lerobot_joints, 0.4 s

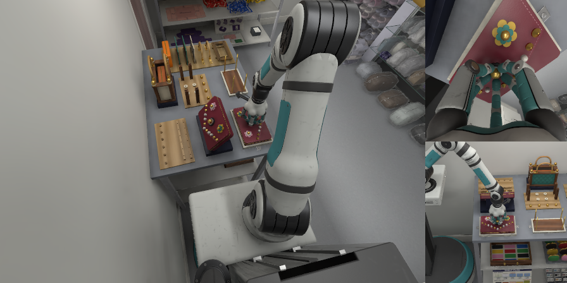R joints 17 33 114 0 32 86, 517 -136 64, 0 0 -100, -21 -98 0, 21, tips 0 -19 147, 18 -6 146, 11 15 147, -11 15 147, -18 -6 147. Torso joints 755. Base. Head -12 60. Camera 8 172 825, 49 -10 -87, -21 -98 0
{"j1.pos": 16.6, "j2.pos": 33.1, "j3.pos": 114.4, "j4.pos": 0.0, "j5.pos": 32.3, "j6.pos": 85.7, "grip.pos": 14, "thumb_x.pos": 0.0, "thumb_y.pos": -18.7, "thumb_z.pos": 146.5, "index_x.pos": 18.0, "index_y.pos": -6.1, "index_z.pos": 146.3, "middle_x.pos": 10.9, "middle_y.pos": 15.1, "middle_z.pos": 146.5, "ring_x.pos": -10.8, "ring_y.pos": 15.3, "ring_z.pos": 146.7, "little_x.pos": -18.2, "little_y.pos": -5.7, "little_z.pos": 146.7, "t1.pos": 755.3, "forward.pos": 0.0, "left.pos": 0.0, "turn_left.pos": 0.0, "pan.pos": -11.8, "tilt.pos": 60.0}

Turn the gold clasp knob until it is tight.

{"j1.pos": 16.6, "j2.pos": 33.1, "j3.pos": 114.4, "j4.pos": 0.0, "j5.pos": 32.3, "j6.pos": 85.8, "grip.pos": 0, "thumb_x.pos": 0.0, "thumb_y.pos": -3.5, "thumb_z.pos": 139.8, "index_x.pos": -0.5, "index_y.pos": 0.2, "index_z.pos": 137.0, "middle_x.pos": -1.2, "middle_y.pos": -1.2, "middle_z.pos": 136.7, "ring_x.pos": 1.2, "ring_y.pos": -1.6, "ring_z.pos": 136.5, "little_x.pos": 1.8, "little_y.pos": 0.3, "little_z.pos": 136.8, "t1.pos": 755.2, "forward.pos": 0.2, "left.pos": 0.0, "turn_left.pos": 0.0, "pan.pos": -11.8, "tilt.pos": 60.0}
